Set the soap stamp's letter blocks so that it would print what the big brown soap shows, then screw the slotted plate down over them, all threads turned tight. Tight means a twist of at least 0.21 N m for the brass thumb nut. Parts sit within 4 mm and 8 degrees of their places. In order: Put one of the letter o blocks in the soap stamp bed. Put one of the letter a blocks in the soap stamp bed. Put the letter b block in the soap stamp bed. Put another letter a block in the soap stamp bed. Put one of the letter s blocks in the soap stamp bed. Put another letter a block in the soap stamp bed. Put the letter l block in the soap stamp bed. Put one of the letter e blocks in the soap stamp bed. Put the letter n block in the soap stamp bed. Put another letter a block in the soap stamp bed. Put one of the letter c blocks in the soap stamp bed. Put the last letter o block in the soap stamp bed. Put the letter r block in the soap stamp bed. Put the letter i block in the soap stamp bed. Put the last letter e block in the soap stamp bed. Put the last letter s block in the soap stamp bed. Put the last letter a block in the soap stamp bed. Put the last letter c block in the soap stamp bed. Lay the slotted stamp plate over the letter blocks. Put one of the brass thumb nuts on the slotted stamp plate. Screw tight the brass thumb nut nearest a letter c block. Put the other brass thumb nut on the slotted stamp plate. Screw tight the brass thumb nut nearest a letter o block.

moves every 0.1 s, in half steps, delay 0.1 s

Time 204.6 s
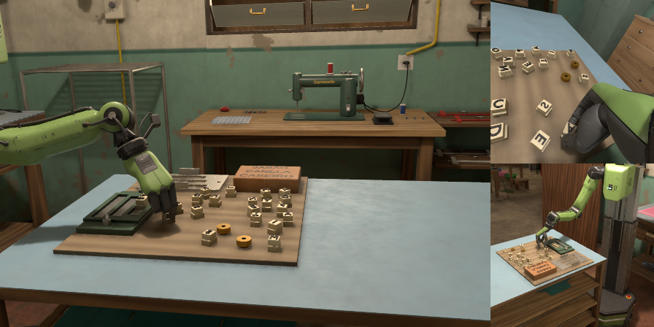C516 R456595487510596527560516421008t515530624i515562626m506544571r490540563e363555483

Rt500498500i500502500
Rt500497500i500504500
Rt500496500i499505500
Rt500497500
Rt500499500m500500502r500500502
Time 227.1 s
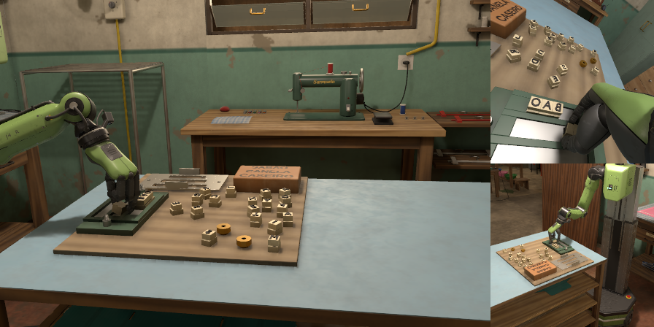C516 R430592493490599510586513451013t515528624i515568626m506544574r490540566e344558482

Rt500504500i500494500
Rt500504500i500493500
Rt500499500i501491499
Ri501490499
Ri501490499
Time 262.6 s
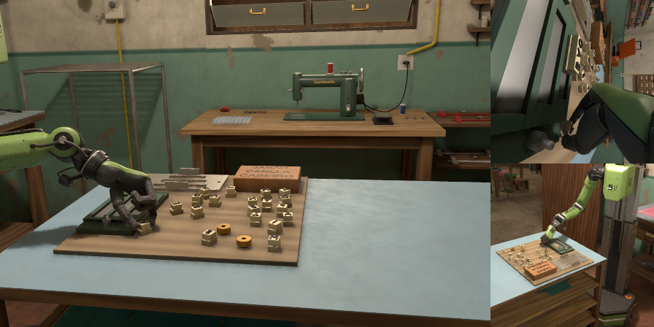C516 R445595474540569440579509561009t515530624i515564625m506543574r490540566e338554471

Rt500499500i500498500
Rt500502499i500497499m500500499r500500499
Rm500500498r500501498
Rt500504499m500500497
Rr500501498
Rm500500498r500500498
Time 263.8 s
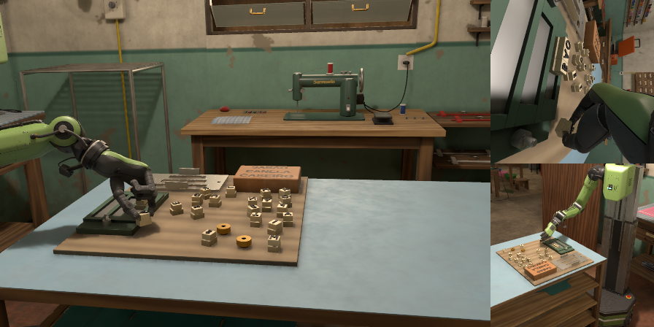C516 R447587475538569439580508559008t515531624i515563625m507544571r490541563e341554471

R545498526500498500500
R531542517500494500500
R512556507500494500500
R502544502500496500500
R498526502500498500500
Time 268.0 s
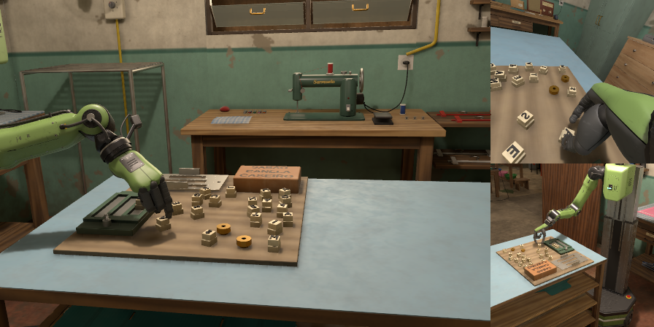C516 R455593478523595521566500425014t515527624i515568625m507543574r490541566e353554474

hold
hold
hold
Rt501504500i500496500
Rt501505500
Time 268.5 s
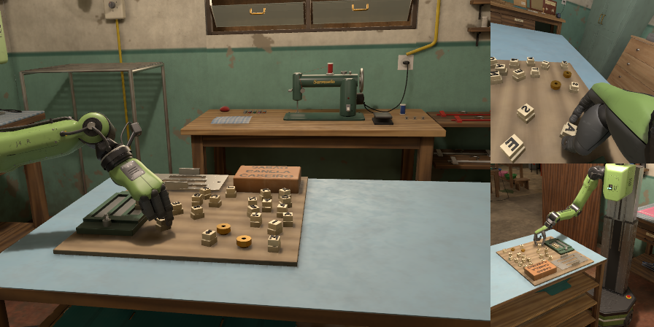C516 R455595478523595521567500426013t515527624i515567625m507543574r490541566e353554474

Rt500505500i500496500
Rt500504500i500495500
Rt500499500
Rt500502499i500497499
Rt500503499i500499499m500500498r500500499
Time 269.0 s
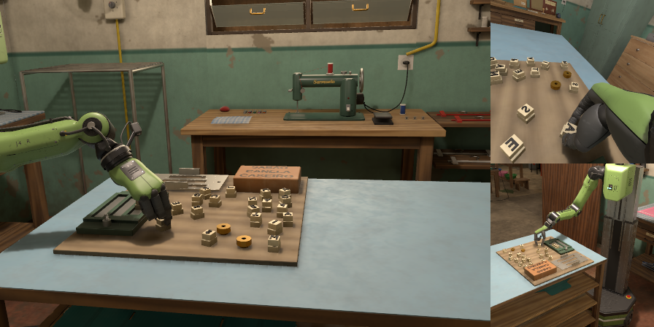C516 R455595478523595521567500426008t515530625i515562626m507543574r490541566e353554474

Rt500506499i500498499r500500498
Rm500500497
Rr500500498
Ri501496499
R500500502498498502500
R502500504487482513500
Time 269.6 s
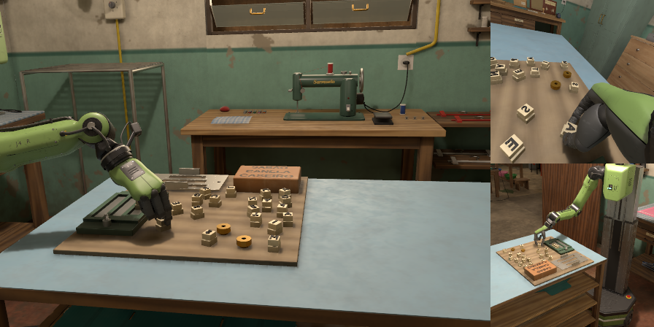C516 R455595478522595520567500426007t515532624i516563625m507544571r490541563e353554474

R506500504473466523500
R508500506467456528500
R506500506467452524500
R502502506469448520500
R500502506469446516500
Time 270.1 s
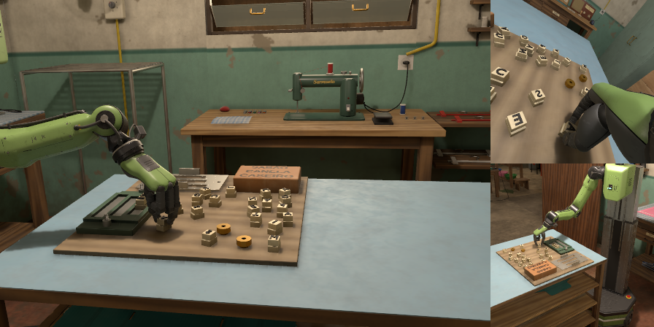C516 R455595478499600497591500457007t515532624i516563625m507544571r490541563e360554478

R500502506468444510500
R498502508468444506500
R496502508468446504500
R496504506466446502500
R496504506466446498500
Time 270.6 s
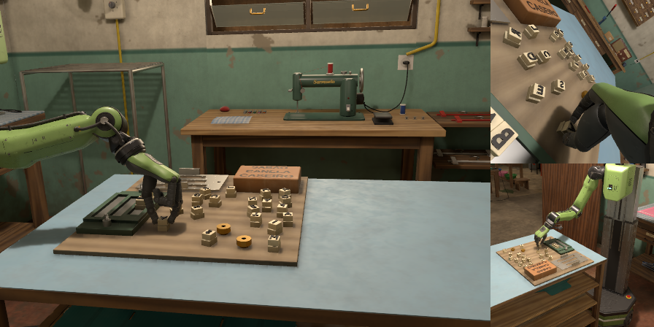C516 R455595478503594466600500507007t515532624i516563625m507544571r490541563e358555480

R494504506466448494500
R492504504465448490500
R492504504463450486500
R492506502465452482500
R492506502467456480500
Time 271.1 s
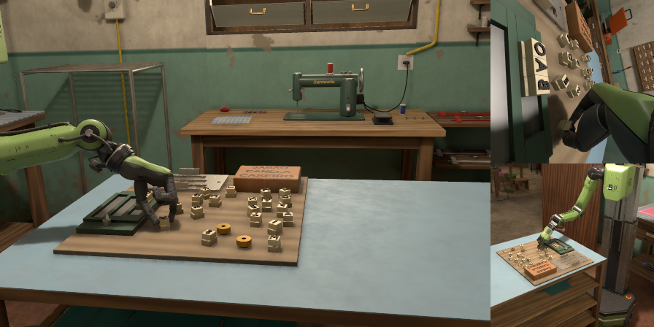C516 R455596479533577446586500552007t515532624i516563625m507544571r490541563e347557478

R494504502479472487500t501504499
R498502500492490494500
hold
hold
Rt501503500i500497500
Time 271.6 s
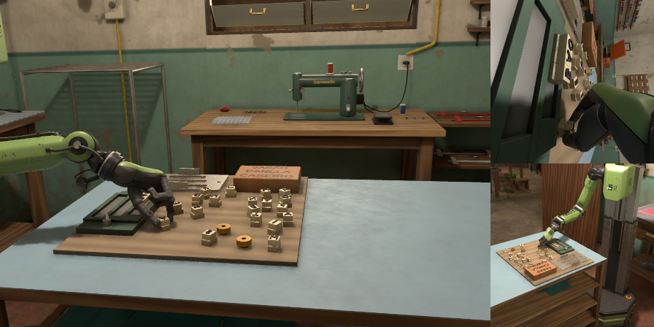C516 R454596479544569443579500562007t515532625i516564625m507544571r490541563e343557477

Rt500501500i500499500
Rt500499500i500501500
Rt500498500i500502500
Rt500497500i500503500
Rt500497500i500504500
Rt500496500i500502500m500500501r500500501
Rm500500502r500500502
Rr500500503
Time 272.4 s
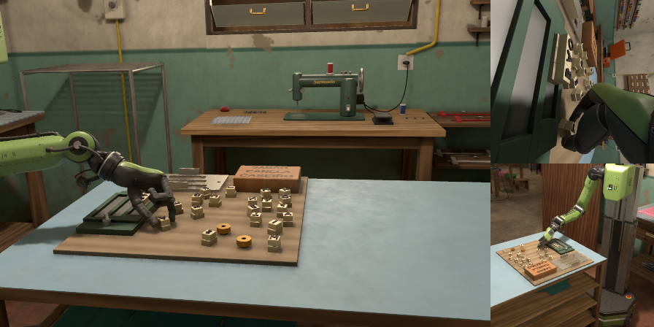C516 R454596479544570444579500562015t515526625i516568626m507543572r490541564e343557477

Rm499500502
hold
Ri499500500
Rm500500501
R500494502
R500486502500502500500
R502478500508514508500
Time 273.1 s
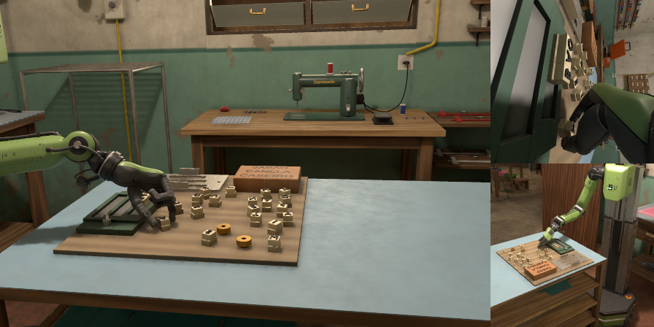C516 R454595479544570444579500562015t515526625i515568626m506543574r490541566e344557477

R506476498521528513500
R508482498533544518500
R510488498541556518500
R508492496543562516500
R506494494543564510500
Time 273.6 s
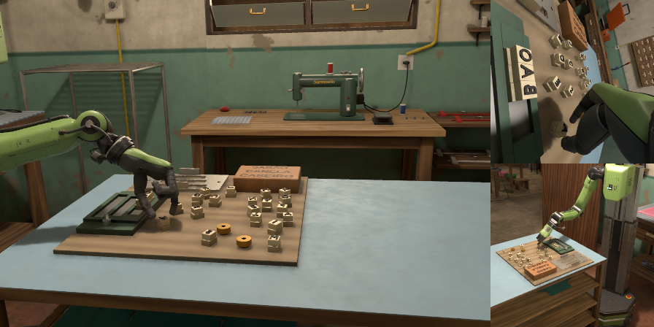C516 R455591479515587454596499530015t515526625i515568626m506543574r490541566e355556479

R506496492542566504500
R504496492540566500500
R502496492540566494500
R500498492539566488500
R498498492539566484500
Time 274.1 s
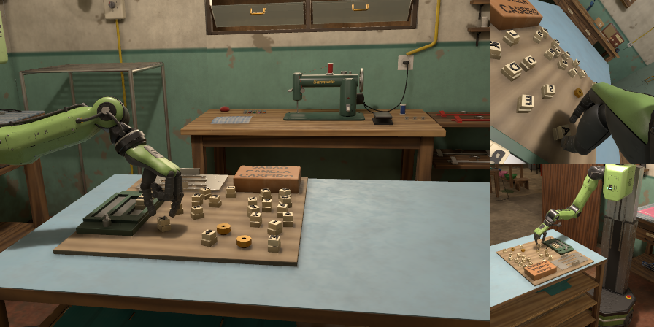C516 R455591478497599488595500470015t515526625i515568626m506543574r490541566e361554478

R496498492539564480500
R494500492539560470500
R492500492538552466500
R494500494525532477500
R498498498510512492500
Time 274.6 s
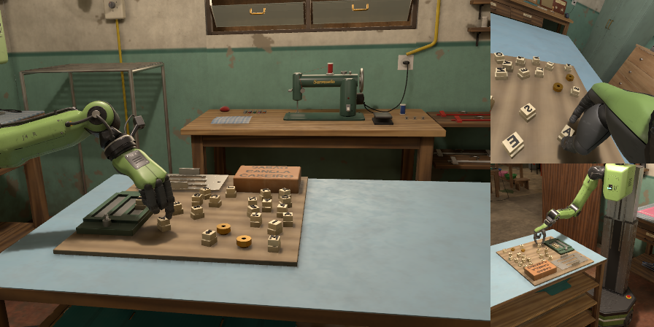C516 R455591478521596519567500426015t515526625i515568626m506543574r490541566e354554473

hold
R502500502
hold
hold
R500516498500498500500
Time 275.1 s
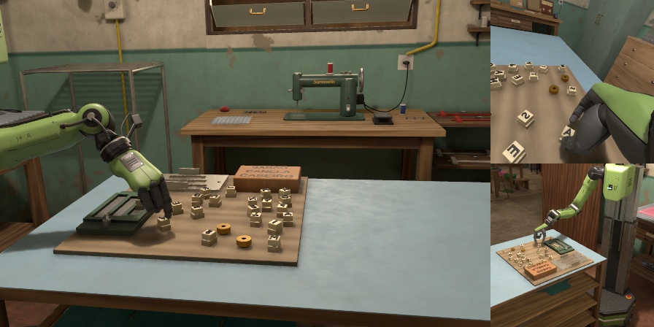C516 R455591478523595520565500424015t515526625i515568626m506543574r490541566e354554473

R502530498500496500500
R502526500
hold
hold
hold
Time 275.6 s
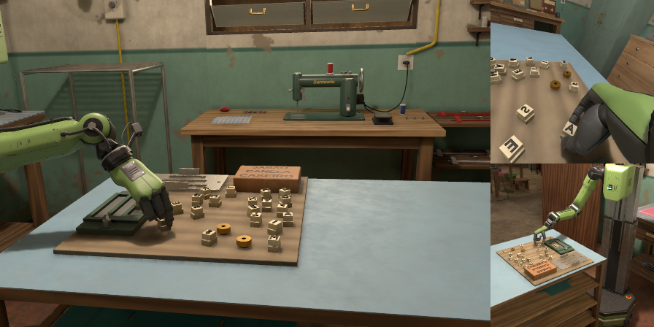C516 R455595477523595521566500425015t515526625i515568626m506543574r490541566e354554474

hold
Rt500506500i500494500
hold
Rt500506500i501493500
Rt500506500i501493500
Rt501504499i501495499m500500499r500500499
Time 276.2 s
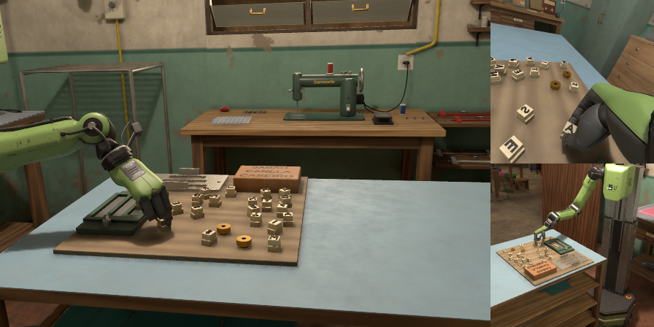C516 R455595477523595521566500425008t515531625i515563627m506543574r490541566e354554474

Rt500503498m500500498r500500498
Rm500500497
Ri500497499r500500498
hold
hold
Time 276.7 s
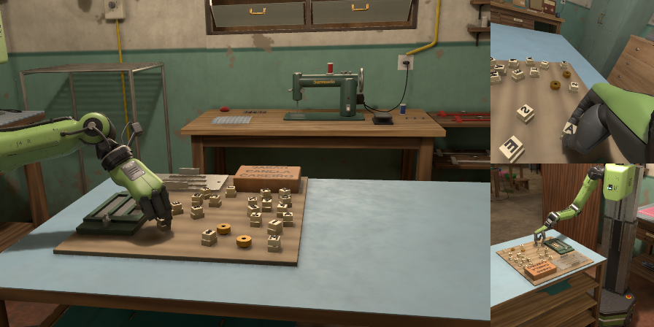C516 R455595477523595521566500425008t515530624i515562626m506543571r490541563e354554474

R504500504485482513500
R506500506471462525500
R508500506465452528500
R506502506465448524500
R502502506467446520500
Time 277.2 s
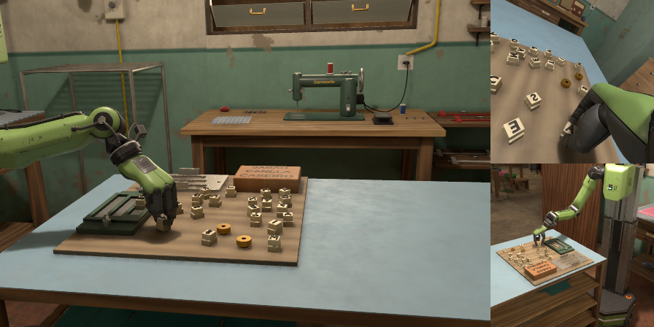C516 R456595478502600502587499450008t515530624i515562626m506543571r490541563e360554478

R500502506469448516500
R500502504480468509500
R500502502494488502500
hold
hold
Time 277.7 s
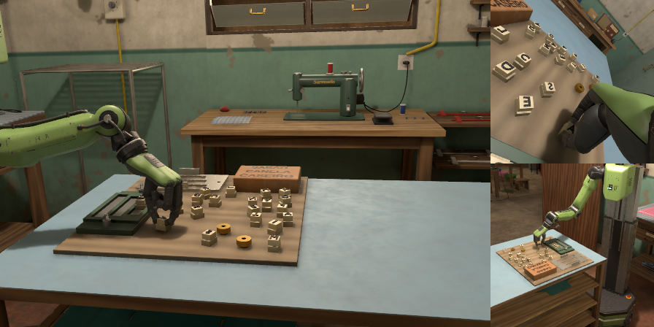C516 R455595478496599486596500473008t515530624i515562626m506543571r490541563e361554479

R500502500500500500500t500502500i500497499m500500499
Rt500501500i500499500
Rt500499500i500501500m500500501
Rt500498500i500502500m500500501
Rt500497500i500504500
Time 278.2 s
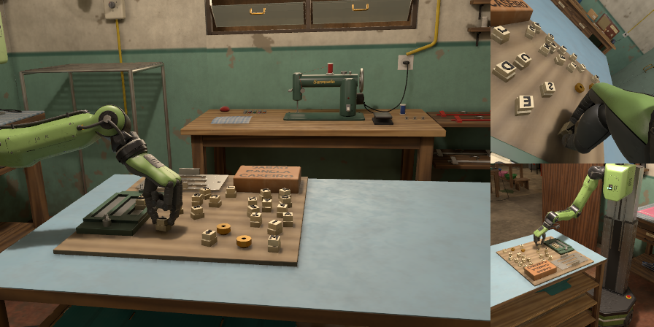C516 R455595478496599486596500473010t515529624i515564626m506544572r490541563e361554479

Rt500496500i499504500
Rt500498500i499504500
Ri500503500r500500501
Rm500500501r500500502
Ri500500499m500500502
Rr500500502
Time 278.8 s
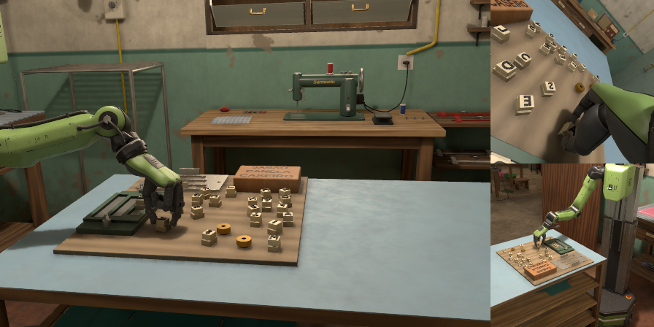C516 R455595478496599487596500473015t515526624i515568625m506544573r490541565e361554479

hold
R500498500m500500501
R500492500
R500486500
R500480500502504500500
R500478500504512498500
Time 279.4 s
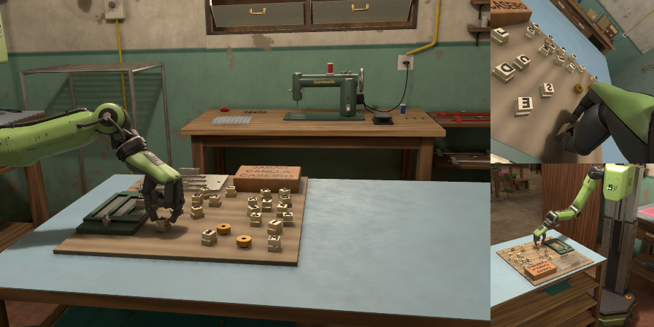C516 R455593478496599487596500472015t515526624i515568625m506544574r490541566e361554479

R500484498514524495500
R498492496518534493500
R498498496514524495500
hold
R500500500
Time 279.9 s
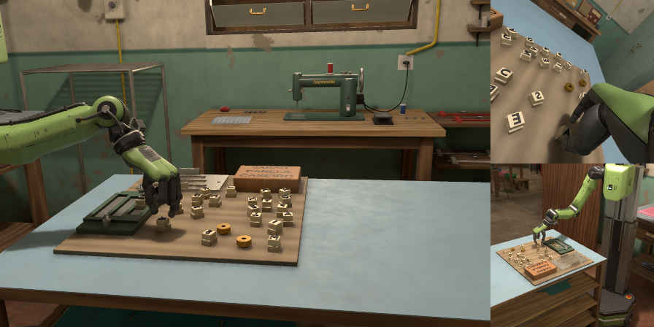C516 R455591478499600497589500454015t515526624i515568625m506544574r490541566e362554477

R500500500500500500500
R500502500
R500516498
R498528494
R498522496
hold
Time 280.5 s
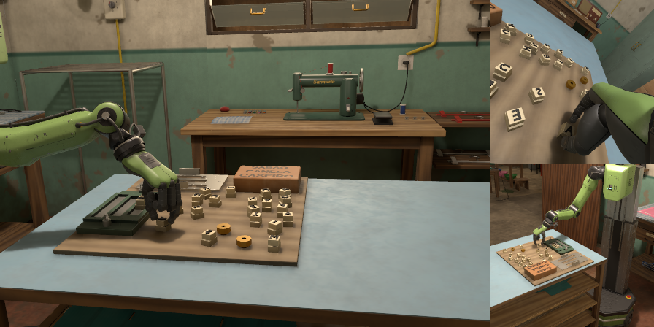C516 R455595477499600498589500454015t515526624i515568625m506544574r490541566e361554478

hold
hold
R500498500500500500500
hold
R500498500
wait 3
Rt500505500i500496500
hold
Rt500505500i500496500
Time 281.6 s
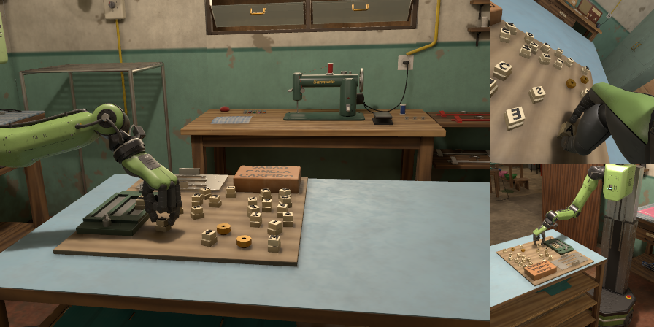C516 R455595477499600498589500454012t515528624i515566625m506544574r490541566e361554478

Rt500504500i500496500
Rt500504500i500496500
Rt500501500i500498500
Rt500502499i500498499m500500498r500500499
Rm500500497r500500498
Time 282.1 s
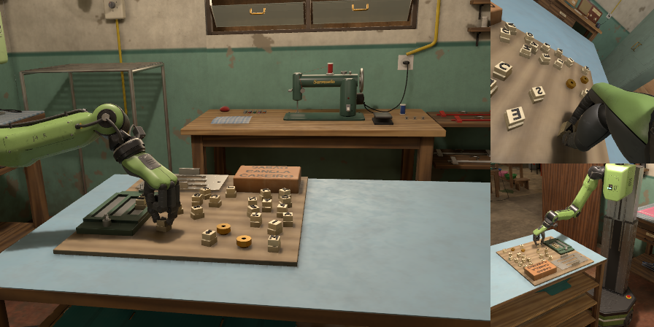C516 R455594477499600498589500454008t515531625i515564626m506544574r490541566e361554478

Rt501505499i501496499r500500497
Rm500500498
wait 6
R500502500
hold
hold
R500474500500504500500
R496448504500506498500
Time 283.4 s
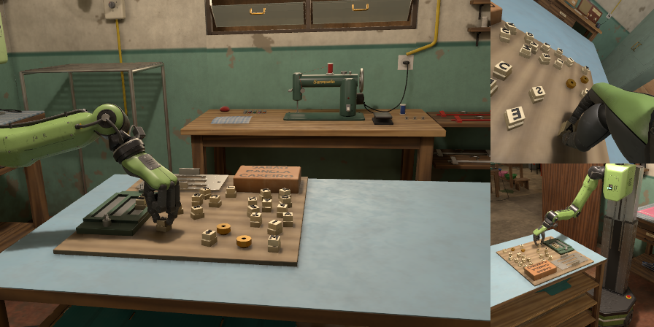C516 R455594477498600498589500454007t515532625i516563625m507544571r490541563e361554477

R477438525498494494500
R450448546496478492500
R433468561493466488500
R429490565493460486500
R443506557495466488500
